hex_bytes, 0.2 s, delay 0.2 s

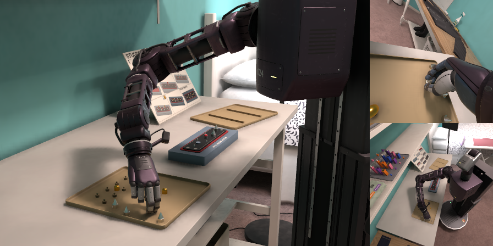R -78 459 924, 0 100 0, 32 0 -95, 7, tips 13 30 104, 21 49 105, 5 50 104, -8 34 52, -18 33 47. Base. Camera 475, 0 27 96, 100 0 0

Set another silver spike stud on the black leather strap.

8008097CF800800800FFF8008008008008008008008008008017FF7EE7FD80E7EC800800800
